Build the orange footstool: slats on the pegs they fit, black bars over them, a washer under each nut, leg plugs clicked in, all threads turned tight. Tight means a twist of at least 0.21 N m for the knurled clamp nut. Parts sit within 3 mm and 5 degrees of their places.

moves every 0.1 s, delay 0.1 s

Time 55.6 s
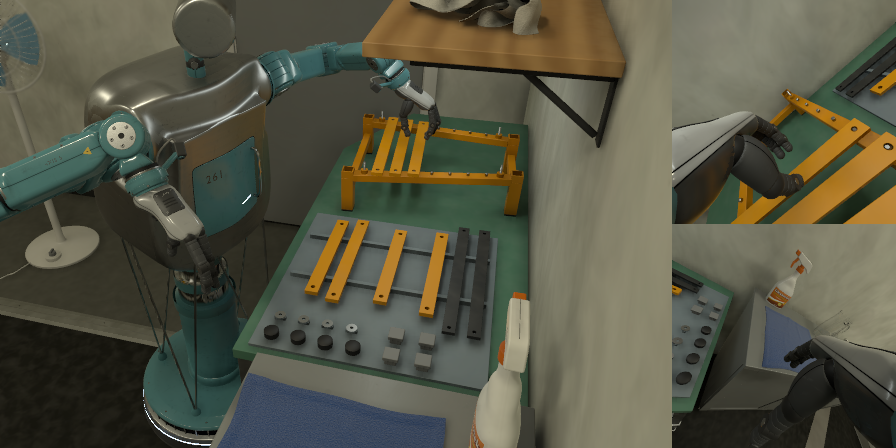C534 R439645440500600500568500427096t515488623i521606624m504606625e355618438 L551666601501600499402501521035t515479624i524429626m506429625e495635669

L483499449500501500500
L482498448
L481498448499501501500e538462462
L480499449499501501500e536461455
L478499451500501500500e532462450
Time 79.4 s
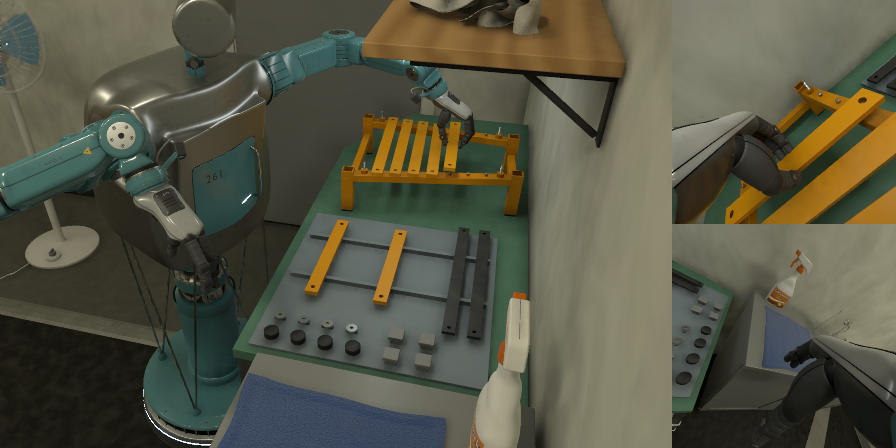C534 R440645440500600500568500427096t515488623i521606624m504606625e355618438 L577676609500600500402500521023t515474624i524435625m507435626e501630666

Lt503477493i498510497m499512495
hold
hold
L500500500
L500501500501499500500
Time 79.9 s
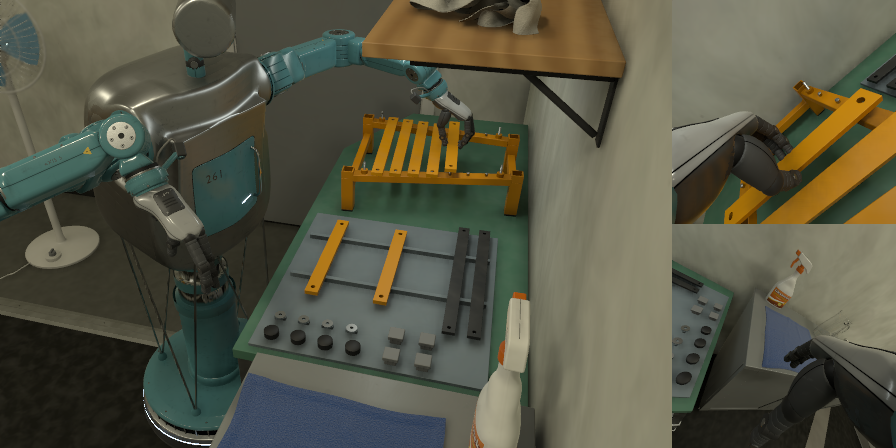C534 R440645440500600500568500427096t515488623i521606624m504606625e355618438 L577676609500600500402500521023t515474624i524435625m507435625e501630666

L500502500502499499500
L501502499
L500502499501499500500
L500503500
L500504500
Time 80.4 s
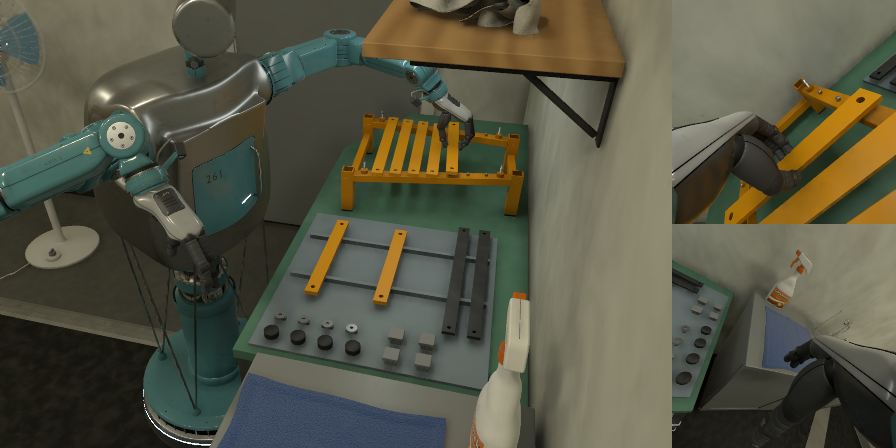C534 R440645440500600500568500427096t515488623i521606624m504606625e355618438 L577677609500600502402500519023t515474624i524435625m507435625e502629665

L500505500
L500506500
L500507500
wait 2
L500504501
L500502501
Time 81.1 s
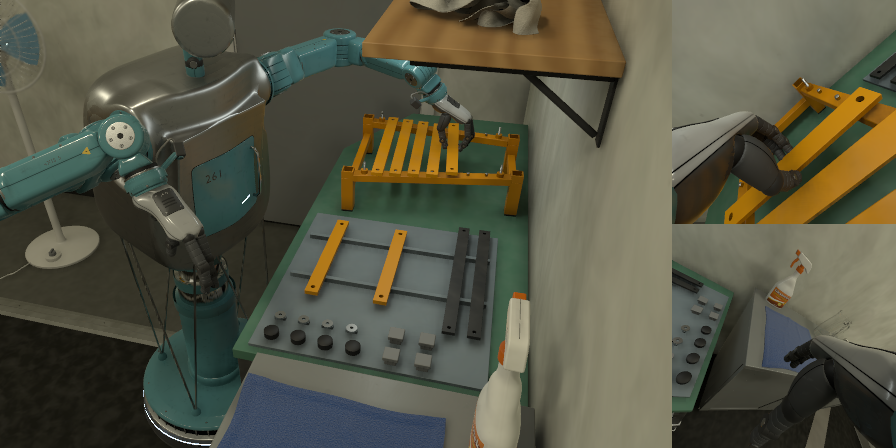C534 R439645440500600500568500427096t515488623i521606624m504606625e355618438 L577678609501600502402501519023t515474624i524435625m507436625e502629665

L501501500
L502501500
hold
L502501500
L500500500500501500500
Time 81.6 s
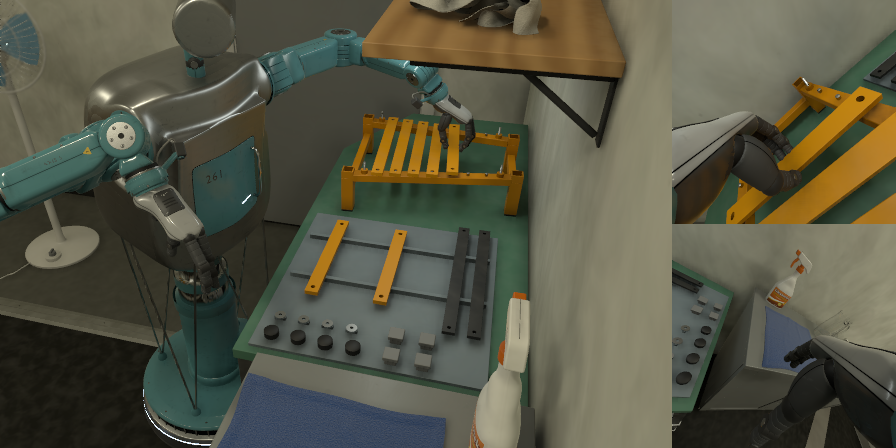C534 R440645440500600500568500427096t515488623i521606624m504606625e355618438 L578678609500600502402500519023t515474624i524435625m507435625e502629665

hold
L498500500500501500500
L498500500
L498501501500501500500
hold
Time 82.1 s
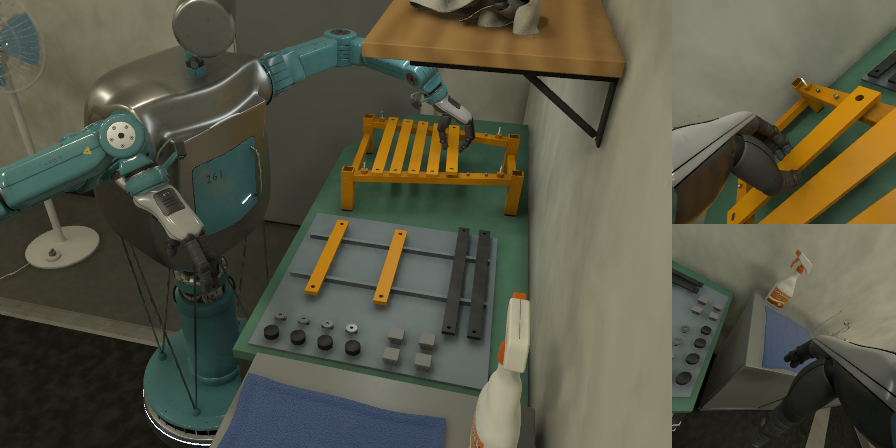C534 R440645440500600500568500427096t515488623i521606624m504606625e355618438 L577678609500600502402500521023t515474624i524435625m507435625e501630666

L500502500
L500503499
L500503499
L500501500
hold
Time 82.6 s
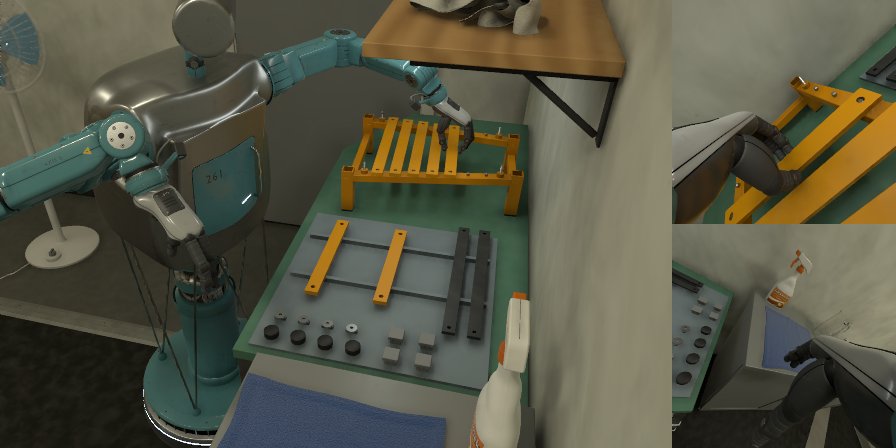C534 R440645440500600500568500427096t515488623i521606624m504606625e355618438 L577680609500600502402500521023t515474624i524435625m507435625e501630666

hold
Lt501488497i499505499m499506498
Lt500499500i500501500m500501500
Lt500501500i500499500m500499500
Lt500502500i500498500m500498500
Lt500502500i500498500
Lt500502500i500497500m500497500
Lt500503500
hold
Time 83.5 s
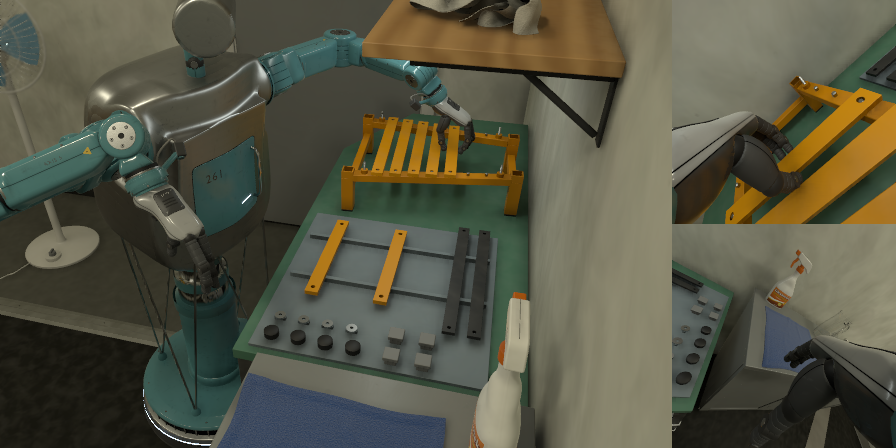C534 R440645440500600500568500427096t515488623i521606624m504606625e355618438 L577680609500600502402500521030t515476624i524432626m507432626e501630666

Lt500504500
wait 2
Lt500504500
L500496500t500505500i500499500
L500490500
L498481499t501505500
L496473496t500500501m500498500
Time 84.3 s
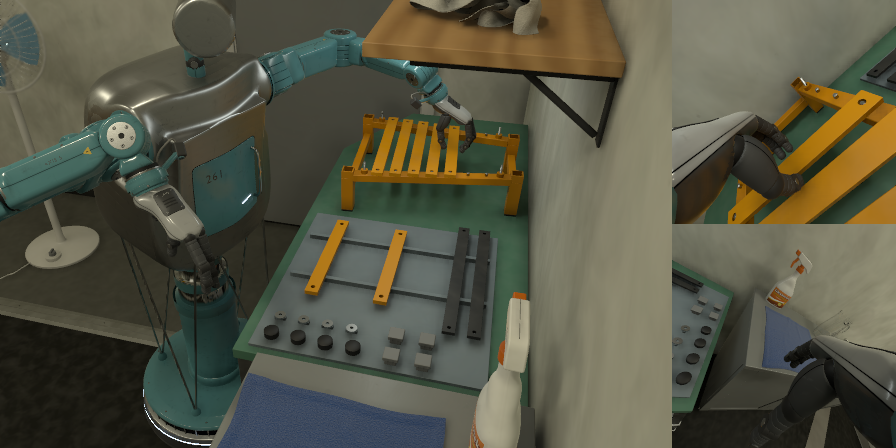C534 R440645440500600500568500427096t515488623i521606624m504606625e355618438 L577677609500600502402500521036t515481624i524430626m507431626e501629666

L491473490t500497501
L484481480500501500500i500499500
L476490471t500497500
L469496464
L466498460
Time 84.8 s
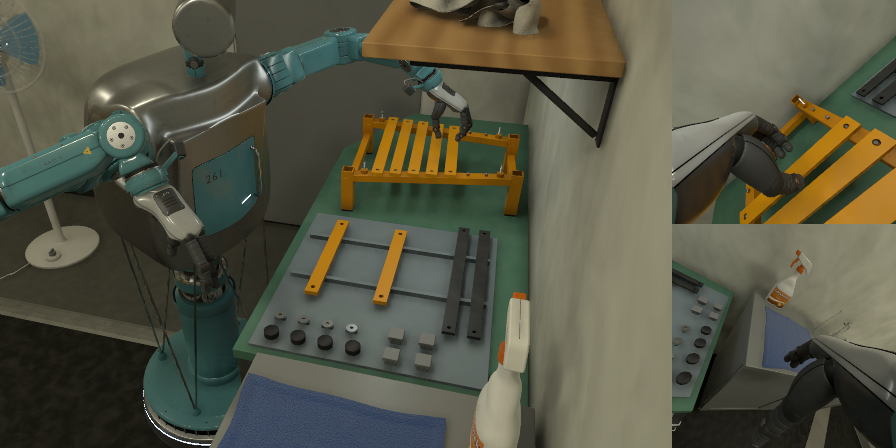C534 R439645440500600500568500427096t515488623i521606624m504606625e355618438 L570667601501600502402500522035t516479625i524429626m507429626e503628665

L465499458500501500500
Re500501500 L464499458e520483482
L464499458500501501500e522479476
L465498458e523475471
L465500458
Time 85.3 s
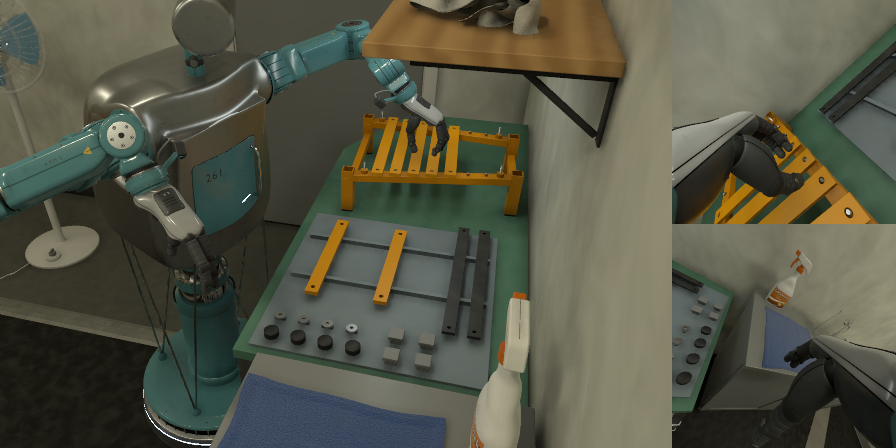C534 R439645440500600500568500427096t515488623i521606624m504606625e355619438 L550666577501600502403500523034t516478625i524429626m507429626e515618653

L465499458499501501500
L464500458498501501500
L464505459
L465512460499501500500e519482445
L465517462e515488439
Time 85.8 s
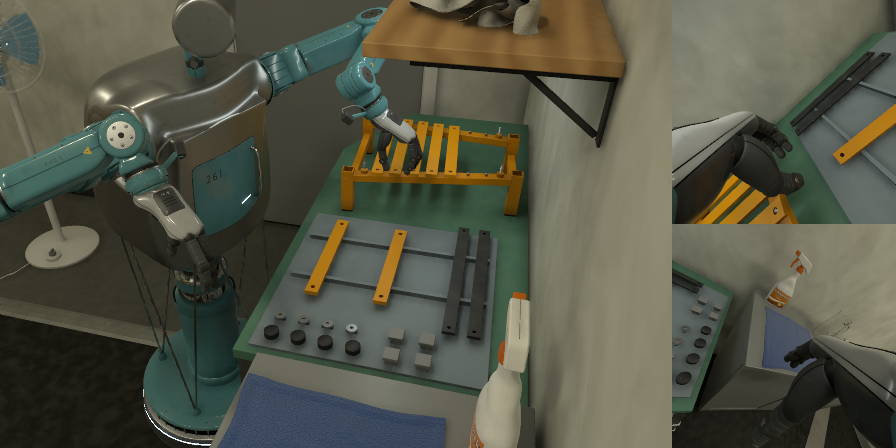C534 R439644440500600500568500427096t515488623i521606624m504606625e355619438 L532666556500600501403500524034t516478625i524429626m507429626e525608633

L463520465e512494437
L461522467499501501500e507500436
L460521468e502504436
L460521470e496508435
L460521471
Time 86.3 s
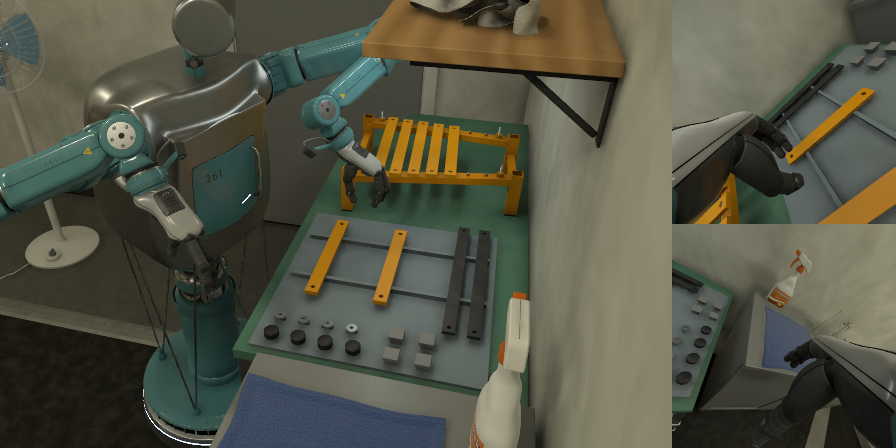C534 R439645440500600500568500427096t515488623i521606624m504606625e355619438 L512677537500600500403500525034t516478625i524429626m507429626e530605598

L463522475
L470524479500501500500
L479524485
L489524492
L496520498
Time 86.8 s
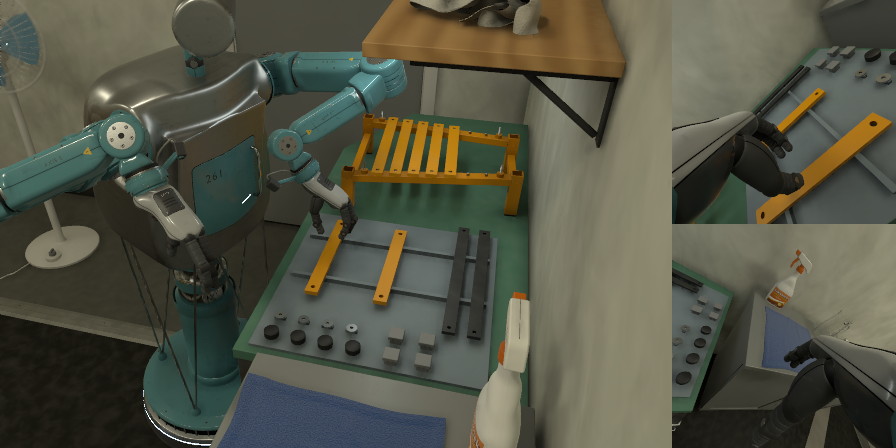C534 R439645440500600500568500427096t515488623i521606624m504606625e355619438 L494691525501600501403500526034t516478625i524429626m507429626e524616569

L499514500e499507496
L500508500e500501498
L500504500
L500502500
L500501500
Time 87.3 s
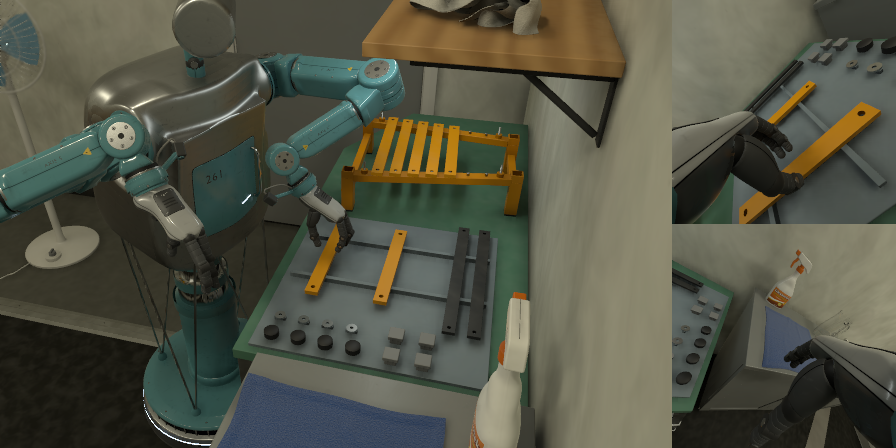C534 R440645440500600500568500427096t515488623i521606624m504606625e355619438 L494696524500600500404500526034t516478625i524429626m507429626e524619567

hold
hold
L500506499
L500512499
L500512500
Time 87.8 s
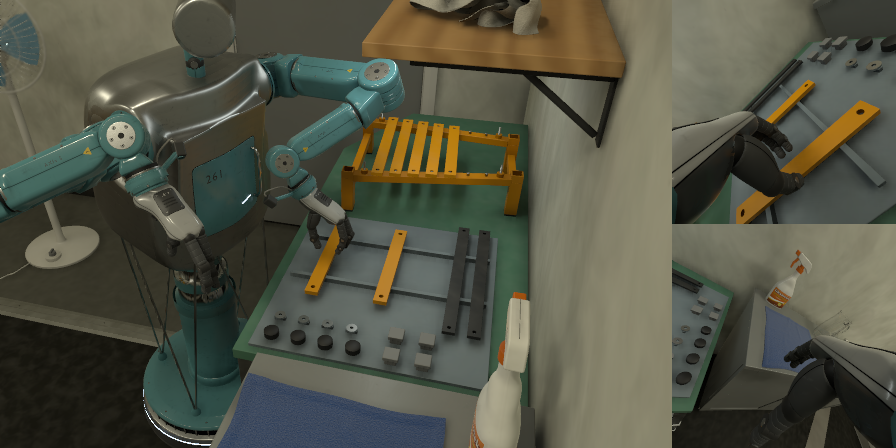C534 R439645440500600500568500427096t515488623i521606624m504606625e355619438 L494699524500600500404500526034t516478625i524429626m507429626e524621567

L500509500
L500506500
L500504500
hold
hold
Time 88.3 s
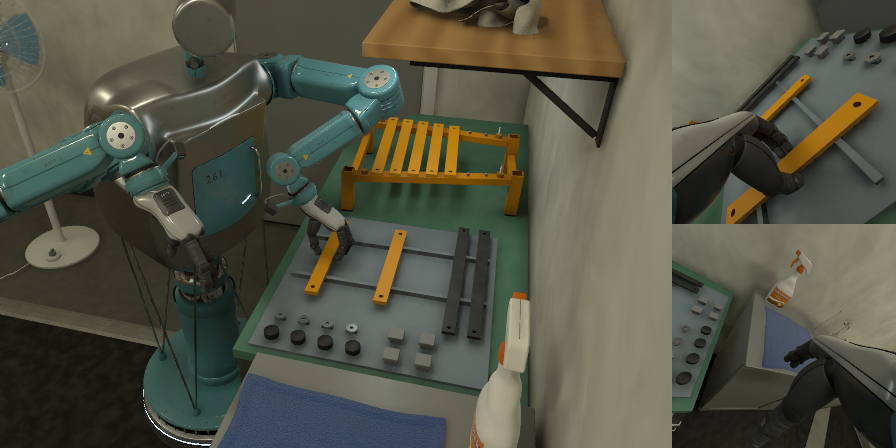C534 R440645440500600500568500427096t515488623i521606624m504606625e355619438 L494702524500600500404500526034t516478625i524429626m507429626e524623566

Lt499497500i500503500m500504500
Lt499494500i500506500m500506500
L500500500m500506500
Lt500495500i500506500m500506500
Lt501495499i500503499m499503499
Lt501486496i499506498m499507497
Lt502477493i498510497m499510495
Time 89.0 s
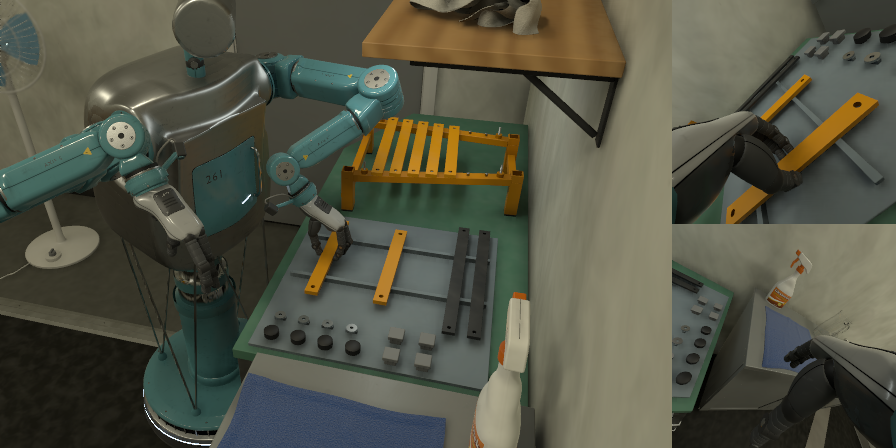C534 R440645440500600500568500427096t515488623i521606624m504606625e355619438 L494702524500600500404500526026t515475625i524434626m506434626e524623566

Lt502475492i498511497m500512495
Li499512496m500513495
L500500500
Lt502476492m499512495
hold
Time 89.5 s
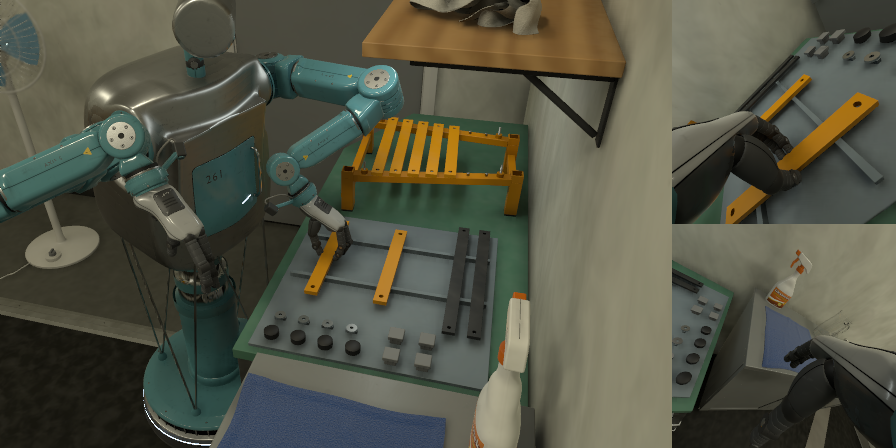C534 R440645440500600500568500427096t515488623i521606624m504606625e355619438 L494702524500600500404500526023t515473624i524435625m507435625e524623566

hold
L500491500
L500480500
L500468500e502477507
L500460500e501471509
L500453500e501469512
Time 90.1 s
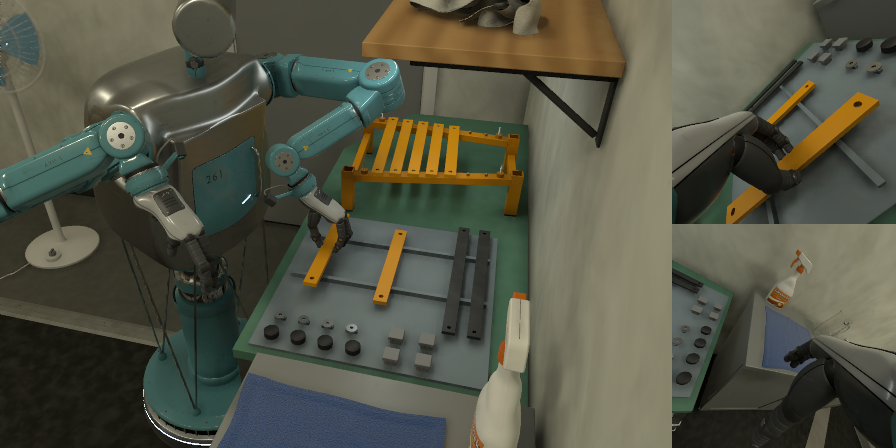C534 R440645440500600500568500427096t515488623i521606624m504606625e355619438 L494692524500600500404500526023t515473624i524435625m507435625e524614569

L500449500e499466514
L501452501
L504458504
L514470511
L525480518
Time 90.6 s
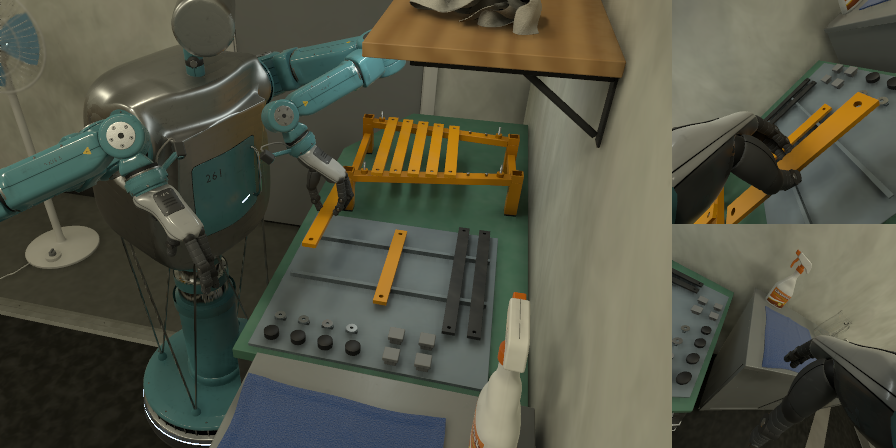C534 R439645440500600500568500427096t515488623i521606624m504606625e355619438 L495668525500600500404500526023t515473624i524435625m507435625e525601579

L534490525500499500500
L539497529
L542500531e508508561
L543500533500499500500e503510564
L542499534e498514564
